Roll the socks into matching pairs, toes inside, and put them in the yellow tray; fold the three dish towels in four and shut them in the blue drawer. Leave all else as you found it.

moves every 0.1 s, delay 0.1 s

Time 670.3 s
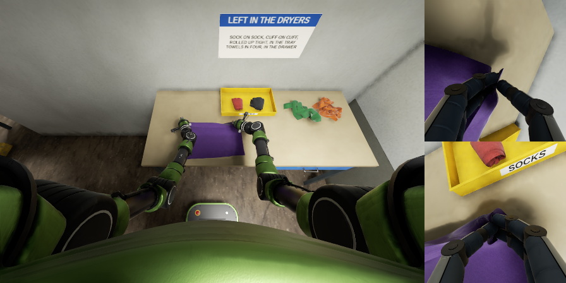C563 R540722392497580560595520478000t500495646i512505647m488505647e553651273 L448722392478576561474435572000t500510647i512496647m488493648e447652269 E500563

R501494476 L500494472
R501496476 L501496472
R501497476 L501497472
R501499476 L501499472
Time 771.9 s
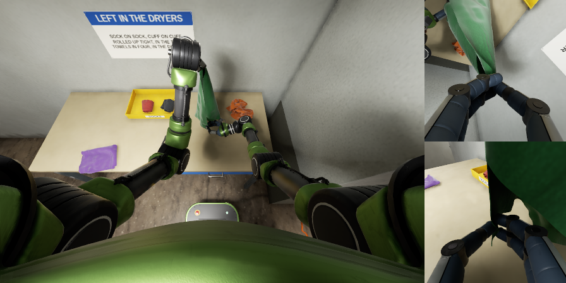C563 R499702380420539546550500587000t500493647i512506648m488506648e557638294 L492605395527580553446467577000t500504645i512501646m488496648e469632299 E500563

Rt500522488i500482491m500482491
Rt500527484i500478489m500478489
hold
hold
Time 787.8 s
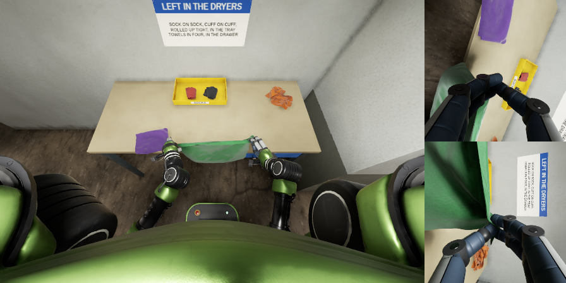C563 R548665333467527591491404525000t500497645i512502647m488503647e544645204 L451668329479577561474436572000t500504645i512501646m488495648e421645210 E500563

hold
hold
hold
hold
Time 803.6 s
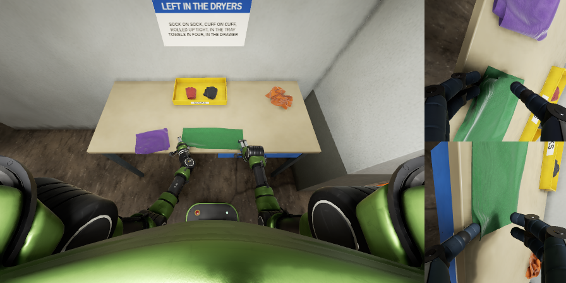C563 R547730356485562577488422561042t500470645i512529646m488529647e554655242 L449730359478576560474436572042t500530645i512471646m488471647e442655241 E500563

R501498492 L498499492
R500498491 L498499491
R500498491 L498499490
R500498490 L498499490
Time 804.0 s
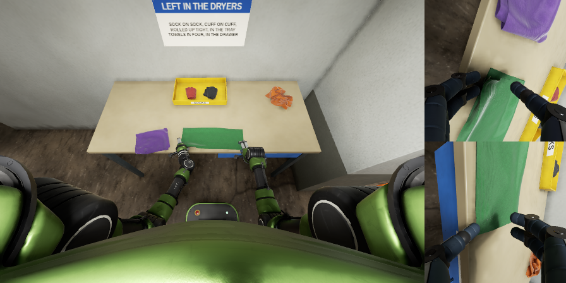C563 R548730354485562577488422561042t500470645i512529646m488529647e554655239 L448730356478576561474436572042t500530645i512471646m488471647e441655239 E500563

R500498490 L498498491
R500498492 L499499493
L499499495
hold
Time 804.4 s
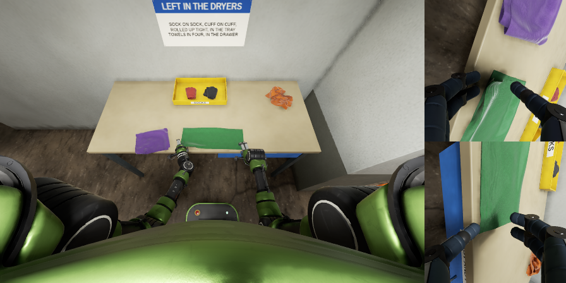C563 R548729351485562577488422561042t500470645i512529646m488529647e554655237 L448729354478576561474435572042t500530645i512471646m488471647e441655237 E500563

hold
hold
hold
R501497498 L499497498499500499500
R502494497 L498494497498499499500
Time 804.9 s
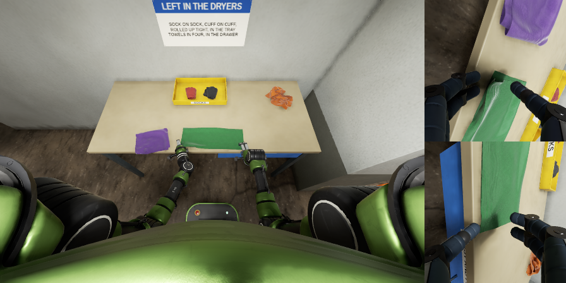C563 R548729351485562577488422561042t500470645i512529646m488529647e554655236 L448729354478576560474436572042t500530645i512471646m488471647e441655237 E500563

R504490495 L497490496496498498500
R505487494 L496487495494497497500
R506485493 L495484494492496497500
R506483493 L495483494491496496500
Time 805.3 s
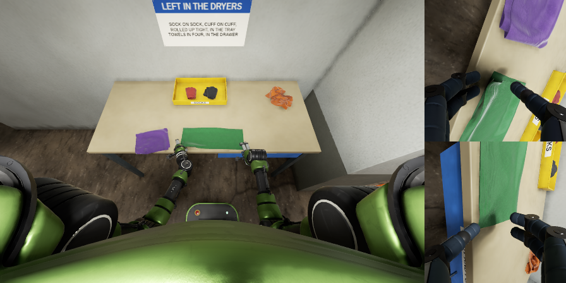C563 R549726349485562577488422561042t500470645i512529646m488529647e554654234 L447726352478580555470440575042t500530645i512471646m488471647e440654234 E500563

R507482493 L495482493491496496500
R507482493 L495481493491497496500
R507483492 L495482493492497496500
R506484493 L496483494492497496500
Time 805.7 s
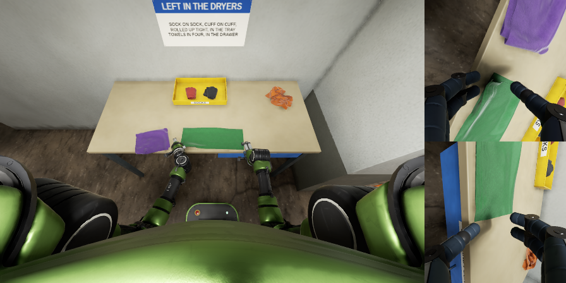C563 R551721348485562577488422561042t500470645i512529646m488529647e553654232 L445721351480586548466448578042t500530645i512471646m488471647e440654232 E500563

R505486494 L497486494493497497500
R504489495 L498488495494498498500
R503493496
hold
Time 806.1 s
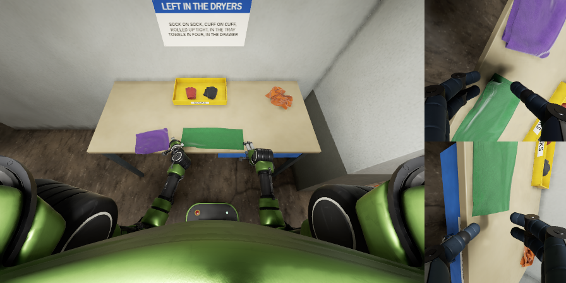C563 R552717346485562577488422561042t500470645i512529646m488529647e553654230 L444717349481589540462455581042t500530645i512471646m488471647e440654231 E500563

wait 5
R500500500
hold
hold
hold
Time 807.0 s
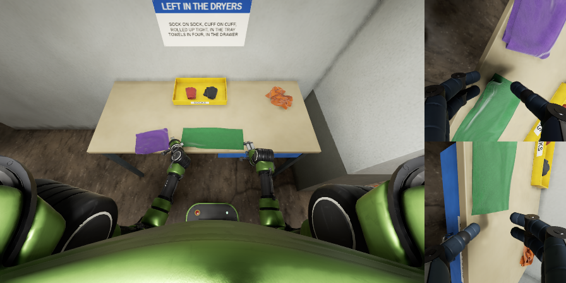C563 R553717346485562577488422561042t500470645i512529646m488529647e553654229 L444717349481590540462456581042t500530645i512471646m488471647e440654231 E500563

hold
B500498502
B502493509
R500499499 B504484519
B506475530
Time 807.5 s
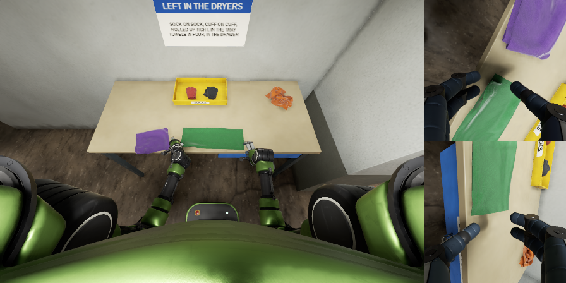C563 R553717346485562577488422561042t500470645i512529646m488529647e554654230 L444717349481590539461456581042t500530645i512471646m488471647e441654231 E500563

B507466540
B509459549
B511452558
B514447565
